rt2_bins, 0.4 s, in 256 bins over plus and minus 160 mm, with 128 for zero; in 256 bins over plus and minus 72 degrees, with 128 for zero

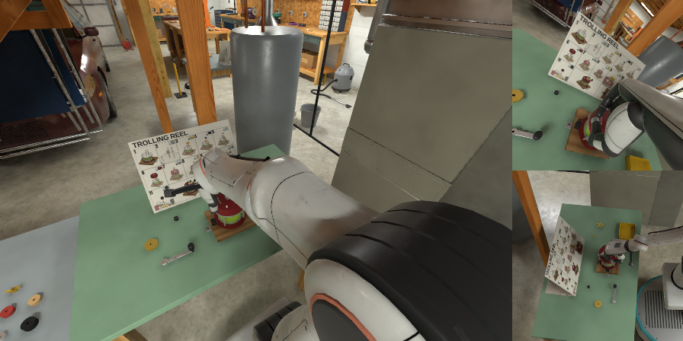R 517 -52 159, 4 -1 -100, 96 -29 4, 2, tips 24 49 155, 26 81 157, 9 63 91, -14 61 81, -31 58 74. Base. Camera 11 109 722, 64 -43 -63, -56 -83 0

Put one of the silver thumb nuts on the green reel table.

0 134 142 110 128 128 102 255 128 128 128 128 128 128 128 128 128 128 128 128 128 128 128 128 128 128
